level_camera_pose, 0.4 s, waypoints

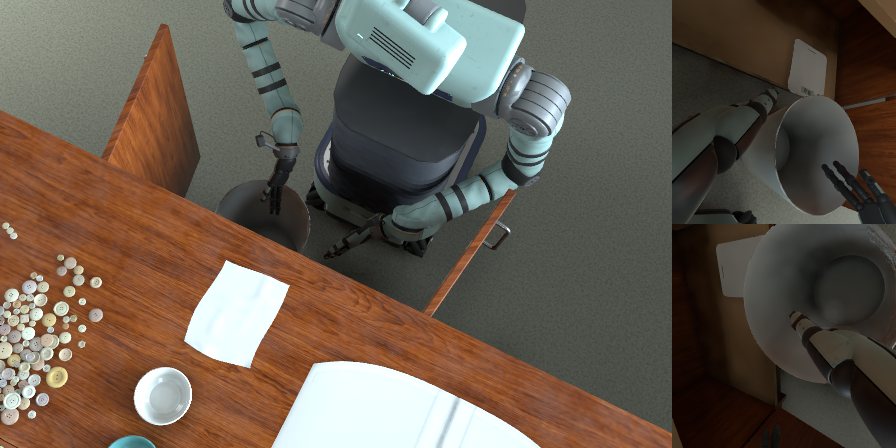R -17 1667 680, 22 -1 -98, -27 96 -7, 24, tips 47 87 62, 22 118 84, 4 130 84. L 95 1660 629, -79 22 57, 23 -75 62, 25, tips 47 -87 63, 22 -121 81, 3 -129 85. Camera 2067, 6 93 35, 100 -6 0
R496917420522499402473596493024t500500500i500500500m500500500 L524915407421522557523425562025t500500500i500500500m500500500

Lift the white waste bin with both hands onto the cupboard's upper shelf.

R470920449504493400444583492025i501502497m500499501 L522918407420520557524424560025m500501501
